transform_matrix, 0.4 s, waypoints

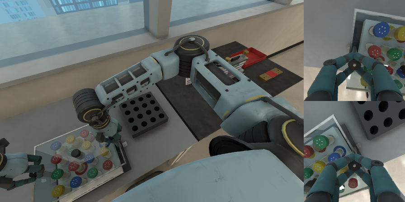R 346 31 148, 0 0 -100, -46 -89 0, 0, tips 20 -3 129, 19 3 130, -19 7 130, -19 -6 130. L 343 302 147, 0 1 -100, 15 -99 -1, 0, tips 19 4 129, 19 -7 130, -19 -9 130, -19 10 131. Base. Camera 121 -31 624, 53 -27 -81, -45 -89 0
right matrix: 0.888 -0.460 -0.004 0.346 -0.460 -0.888 0.002 0.031 -0.004 0.000 -1.000 0.148; gripper: 0.000; thumb: 0.020 -0.003 0.129; index: 0.019 0.003 0.130; middle: -0.019 0.007 0.130; ring: -0.019 -0.006 0.130
left matrix: 0.989 0.149 0.000 0.343 0.149 -0.989 0.006 0.302 0.001 -0.006 -1.000 0.147; gripper: 0.000; thumb: 0.019 0.004 0.129; index: 0.019 -0.007 0.130; middle: -0.019 -0.009 0.130; ring: -0.019 0.010 0.131
base: 0.000 0.000 0.000

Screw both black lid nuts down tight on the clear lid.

right matrix: 0.074 -0.997 0.004 0.345 -0.997 -0.074 -0.002 0.032 0.002 -0.004 -1.000 0.149; thumb: 0.019 0.005 0.125; index: 0.019 -0.013 0.121; middle: -0.019 -0.011 0.121; ring: -0.019 0.011 0.121
left matrix: 0.644 -0.765 0.002 0.341 -0.765 -0.644 -0.001 0.300 0.002 -0.001 -1.000 0.148; thumb: 0.019 -0.004 0.125; index: 0.019 0.011 0.120; middle: -0.019 0.007 0.121; ring: -0.019 -0.008 0.121
